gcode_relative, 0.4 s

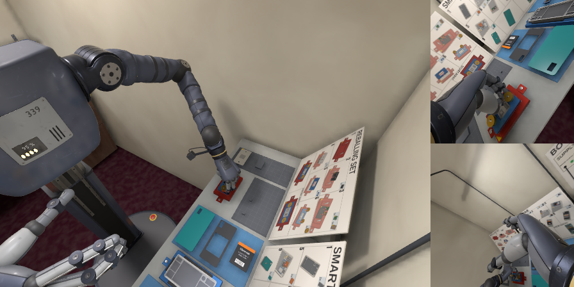R 432 -46 470, 3 100 0, 100 -3 -9, 96, tips 15 -12 123, 21 106 124, 4 106 125, -13 107 122, -28 104 102. L 415 341 42, 1 1 -100, -93 36 -1, 0, tips 8 -44 120, 24 -61 125, 7 -54 124, -10 -42 57, -22 -41 52. Camera 669 -42 739, -43 57 -70, 82 56 -5

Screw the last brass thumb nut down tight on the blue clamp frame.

T1 G91 G1 X0.0 Y-0.2 Z0.0
T2 G91 G1 X0.1 Y-0.5 Z0.1 A-0.2 B-0.1 C0.0 S40.1
T2 M100 (thumb) 1.3 27.1 4.3
T2 M100 (index) 1.0 -14.7 2.2
T2 M100 (middle) 0.4 -16.0 2.6
T2 M100 (ring) 0.1 1.1 5.1
T2 M100 (little) 0.5 1.6 4.5
